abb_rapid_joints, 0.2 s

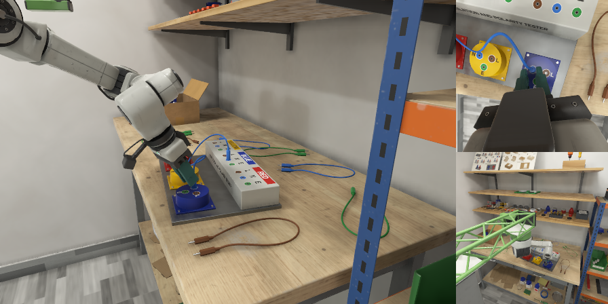R joints -51 65 102 129 -34 -103 -98, 707 -52 76, 45 20 -87, 41 -91 0, 19. Torso joints 543. Base. Camera 610 -745 387, 26 91 -33, 96 -28 -1
MoveAbsJ [-51.1,64.5,101.9,129.5,-33.6,-103.0,-98.0], vmax, fine, tool0;
g_MoveTo 18.7;
Set_torso [542.7];
Set_base [0.0,0.0,0.0];

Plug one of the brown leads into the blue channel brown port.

MoveAbsJ [-49.0,67.4,98.7,132.4,-38.2,-106.1,-100.6], vmax, fine, tool0;
g_MoveTo 21.7;
Set_base [0.0,-0.1,0.0];
